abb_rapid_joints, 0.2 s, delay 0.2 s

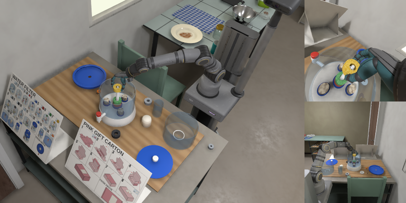R joints 11 35 -30 73 -5 41 62, 541 -346 225, 28 3 -96, 9 -100 -1, 44, tips 13 10 105, 21 66 105, 5 66 106. Torso joints 490. Base. Camera 1317 350 1317, -57 -34 -75, -61 78 11
MoveAbsJ [11.4,35.4,-30.1,73.2,-5.3,41.0,61.9], vmax, fine, tool0;
g_MoveTo 44.0;
Set_thumb [13.0,9.7,104.8];
Set_index [20.7,66.2,105.3];
Set_middle [5.4,66.4,105.6];
Set_torso [489.6];
Set_base [0.0,0.0,0.0];

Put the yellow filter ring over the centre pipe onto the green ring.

MoveAbsJ [10.6,38.4,-30.4,77.9,-5.4,34.1,64.2], vmax, fine, tool0;
g_MoveTo 29.4;
Set_thumb [13.8,21.1,103.8];
Set_index [20.0,61.3,104.6];
Set_middle [5.4,60.3,104.5];
Set_base [0.1,0.0,0.0];
